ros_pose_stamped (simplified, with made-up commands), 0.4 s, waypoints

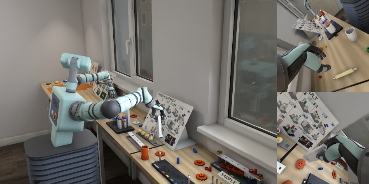R 492 -378 220, 0 0 -100, 99 -11 0, 11, tips 13 29 104, 20 53 104, 3 52 103. L 523 471 142, 1 -1 -100, -20 98 -1, 29, tips 12 -19 105, 18 -60 105, 4 -60 105. Base. Camera -273 -1656 816, 43 86 -27, 89 -46 -3
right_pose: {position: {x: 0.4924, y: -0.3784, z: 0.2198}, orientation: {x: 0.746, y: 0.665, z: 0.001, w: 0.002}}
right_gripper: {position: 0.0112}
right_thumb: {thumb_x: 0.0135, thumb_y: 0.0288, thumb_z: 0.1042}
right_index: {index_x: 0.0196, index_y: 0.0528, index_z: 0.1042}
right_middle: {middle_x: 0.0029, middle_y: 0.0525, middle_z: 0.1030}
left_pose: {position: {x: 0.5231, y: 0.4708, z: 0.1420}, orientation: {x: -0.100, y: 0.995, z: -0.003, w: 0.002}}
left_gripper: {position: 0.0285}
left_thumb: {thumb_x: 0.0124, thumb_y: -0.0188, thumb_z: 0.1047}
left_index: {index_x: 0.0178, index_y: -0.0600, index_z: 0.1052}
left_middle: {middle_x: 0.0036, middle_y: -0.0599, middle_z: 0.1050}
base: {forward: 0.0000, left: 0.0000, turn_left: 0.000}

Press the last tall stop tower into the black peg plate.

right_pose: {position: {x: 0.4673, y: -0.2588, z: 0.2307}, orientation: {x: 0.729, y: 0.685, z: 0.000, w: -0.002}}
right_gripper: {position: 0.0000}
right_thumb: {thumb_x: 0.0139, thumb_y: 0.0413, thumb_z: 0.1002}
right_index: {index_x: 0.0187, index_y: 0.0468, index_z: 0.1023}
right_middle: {middle_x: 0.0033, middle_y: 0.0476, middle_z: 0.1009}
left_pose: {position: {x: 0.5289, y: 0.4988, z: 0.0524}, orientation: {x: -0.005, y: 1.000, z: 0.000, w: 0.002}}
left_gripper: {position: 0.0281}
left_thumb: {thumb_x: 0.0126, thumb_y: -0.0188, thumb_z: 0.1047}
base: {forward: 0.0000, left: -0.0001, turn_left: 0.000}
